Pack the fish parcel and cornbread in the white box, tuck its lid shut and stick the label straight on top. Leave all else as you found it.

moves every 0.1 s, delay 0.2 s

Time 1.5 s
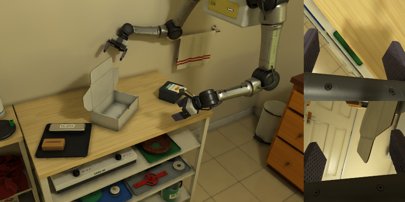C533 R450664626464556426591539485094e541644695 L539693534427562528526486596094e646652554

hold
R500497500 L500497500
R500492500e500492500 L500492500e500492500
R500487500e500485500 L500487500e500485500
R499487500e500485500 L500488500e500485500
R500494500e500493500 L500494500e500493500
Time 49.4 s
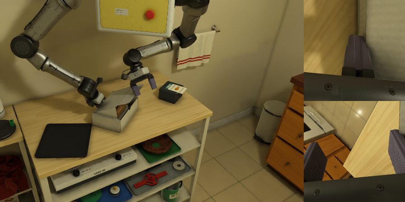C533 R502676544542578453422557526092e550624610 L440711564524587544588500452000e365620544

R497528501504500514500e519510486
R493528503504500514500e522514479
R491528503504500514500e522514476
R491527504505500514500e518511480
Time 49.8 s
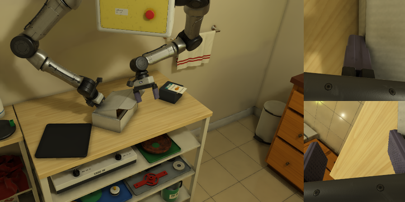C533 R504687543528586458414542529091e558627606 L439711565523587544588500452000e365620544

R492526503505500513500e516509482 L504500499500501500500
R489522504504500513500e514509480
R486518506504500512500e510508482 L502500500
R483510507503500510500
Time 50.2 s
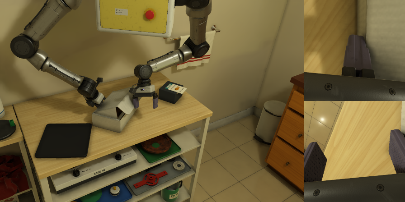C533 R502699544511593464408523531093e566632597 L440711564523587544588500452000e365620544

R478500509503500508500
R476495510503500508500
R474496510503500509500
R486498506502500507500
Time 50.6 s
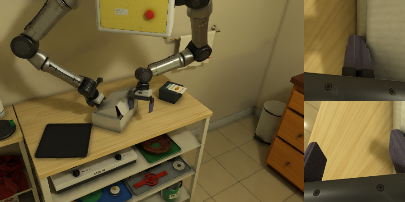C533 R494703547497595468406508532093e567634592 L440711564523587544588500452000e365620544

R506498498501501502500
R526493491500501499500
R539485487499500498500
R536473486500500499500
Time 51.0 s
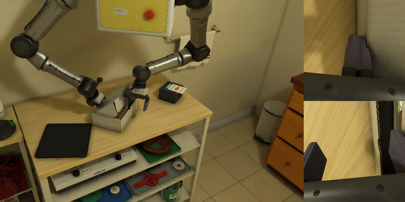C533 R490702549489595471405499532094e567634593 L440711565524587543588500452000e365620544

R522459488501500503500
R504460494502500506500
R488476501502500507500
R483490504502500506500
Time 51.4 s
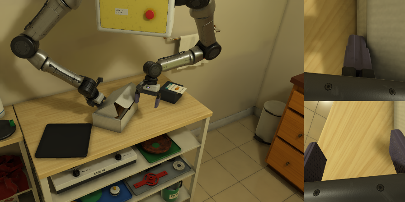C533 R503690543488595472406498533094e581630591 L440711564524587543588500452000e365620544

R490497502
hold
hold
hold
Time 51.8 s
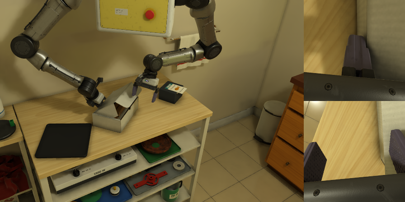C533 R498684544480595474406489533094e580630592 L440711564524587543588500452000e365620544

R496503502500499501500 L499500500
R491507504501499502500 L499500500501499500500
R488513505501500503500
R489517504501500504500
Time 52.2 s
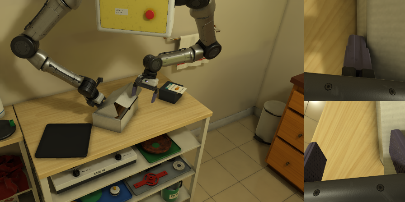C533 R498684544480594474406489532094e579630592 L440711564524587543587500452000e365620544

R492519503501499504500 L500500500500500500500
R492519503
R489516504501500501500
R486513505501501502500
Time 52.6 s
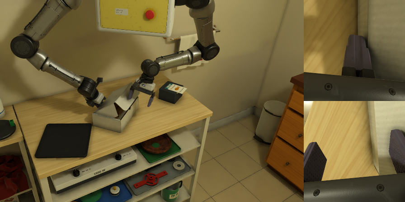C533 R493692546475594475406483531094e577632592 L440711564524587544588500452000e365620544

R489515504501501502500 L499500500
R495518502501500502500
R499519500
R503518499
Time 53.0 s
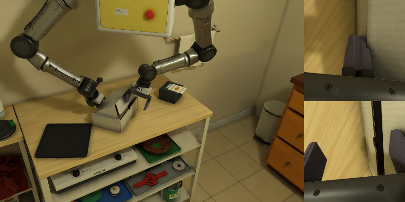C533 R489697548473593477407481531094e574634590 L440711564524587544588500452000e365620544

R508507497499500498500
R513493496499500496500
R511473496498500494500
R507458497497500492500
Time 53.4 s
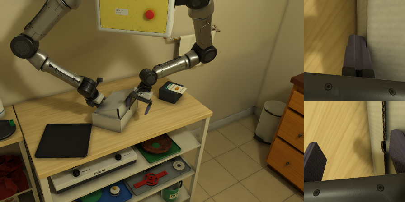C533 R491703547473593476407481531094e574635589 L440711564524587544588500452000e365620543

R499455501497500492500
R490460503497500493500
R480473507498500495500
R473489508499500497500
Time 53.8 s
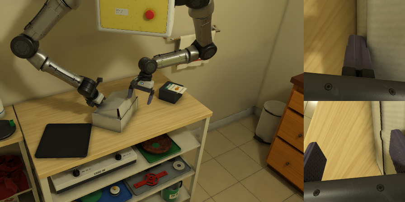C533 R492687547483595473406492532094e574632593 L440711564524587544588500452000e365620543

R477509507
R486525505
R496533502
R501534499
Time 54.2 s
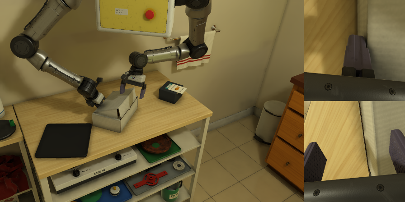C533 R483685550487595472405496532094e563633597 L440711564524587544588500452000e365620543

R504532498
R500503500
hold
hold
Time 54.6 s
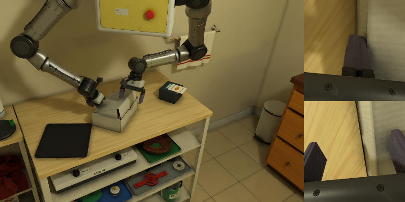C533 R482691550486595472405496532094e563634595 L440711564524587544588500452000e365620543

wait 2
R496501501502500505488
R493503503504499511474
R492505503505499514500
R491505503505500516460
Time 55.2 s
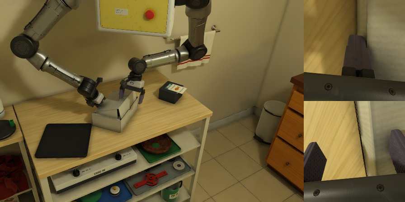C533 R481692550484595473405493532094e563634594 L440711564524587544588500452000e365620543

R490504503505500518500
R490503503506500517463
R491502503506500516500
R491501503504500514472
